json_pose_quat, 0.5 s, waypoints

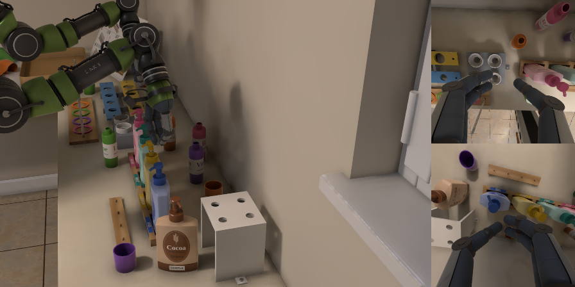R 603 -156 254, -1 4 -100, -30 95 4, 2, tips 0 -10 143, 12 9 145, -12 9 145. L 620 317 241, 10 0 -100, -6 -100 -1, 35, tips 0 27 145, 12 -26 146, -12 -26 147. Base. Camera 431 -1274 812, 24 86 -45, 96 -27 0
{"right": {"position": [0.603, -0.156, 0.254], "rotation": [0.004, 0.149, -0.989, -0.020], "gripper": 0.002, "thumb": [0.000, -0.010, 0.143], "index": [0.012, 0.009, 0.145], "middle": [-0.012, 0.009, 0.145]}, "left": {"position": [0.620, 0.317, 0.241], "rotation": [0.002, -0.998, 0.029, -0.049], "gripper": 0.035, "thumb": [0.000, 0.027, 0.145], "index": [0.012, -0.026, 0.146], "middle": [-0.012, -0.026, 0.147]}, "base": [0.000, 0.000, 0.000]}

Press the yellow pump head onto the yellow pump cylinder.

{"right": {"position": [0.593, -0.067, 0.235], "rotation": [0.004, 0.117, -0.993, -0.022], "gripper": 0.005, "thumb": [0.000, -0.012, 0.146], "index": [0.012, 0.011, 0.147], "middle": [-0.012, 0.011, 0.147]}, "left": {"thumb": [0.000, 0.026, 0.145]}}
